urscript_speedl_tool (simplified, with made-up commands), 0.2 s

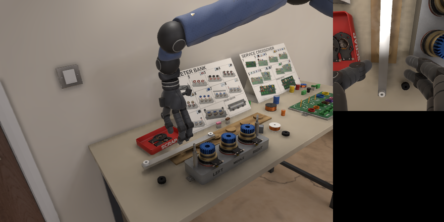R -7 407 715, 1 100 -1, 52 -2 -85, 64, tips 0 -44 177, 15 42 178, -15 42 178. Base. Camera 1382, -4 40 92, 99 11 0

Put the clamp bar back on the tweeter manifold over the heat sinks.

speedl(in_tool([-0.103, -0.051, 0.124, 0.00, 0.00, 0.00]), a=5)
rq_move(148)
set_thumb([0.000, 0.000, 0.000])
set_index([0.000, 0.000, 0.000])
set_middle([0.000, 0.000, 0.000])
set_base([0.000, 0.000, 0.00])
